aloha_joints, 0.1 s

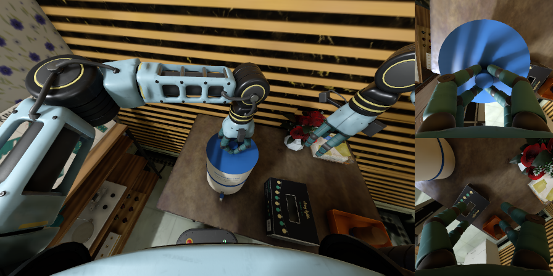R joints 85 88 -67 125 100 -105 102, 357 -353 306, 0 0 -100, 44 -90 0, 57, tips 19 -37 131, 19 36 131, -19 37 131, -19 -37 131. L joints 104 0 -95 89 -76 86 -3, 382 -94 262, 0 0 -100, 0 -100 0, 8, tips 19 13 130, 19 -12 130, -19 -7 130, -19 8 130. Torso joints 742. Base. Camera 128 -4 641, 61 -1 -79, -3 -100 0
[1.807, 0.007, -1.653, 1.548, -1.332, 1.495, -0.049, 0.08, 0.019, 0.013, 0.130, 0.019, -0.012, 0.130, -0.019, -0.007, 0.130, -0.019, 0.008, 0.130, 1.478, 1.536, -1.165, 2.175, 1.748, -1.830, 1.781, 0.51, 0.019, -0.037, 0.131, 0.019, 0.036, 0.131, -0.019, 0.037, 0.131, -0.019, -0.037, 0.131, 0.742, 0.000, 0.000, 0.000]

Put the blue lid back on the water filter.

[1.807, 0.007, -1.655, 1.548, -1.335, 1.494, -0.048, 0.11, 0.019, 0.016, 0.130, 0.019, -0.015, 0.130, -0.019, -0.011, 0.130, -0.019, 0.011, 0.130, 1.478, 1.535, -1.165, 2.175, 1.748, -1.830, 1.781, 0.52, 0.019, -0.037, 0.131, 0.019, 0.037, 0.131, -0.019, 0.037, 0.131, -0.019, -0.037, 0.131, 0.742, 0.000, 0.000, 0.000]
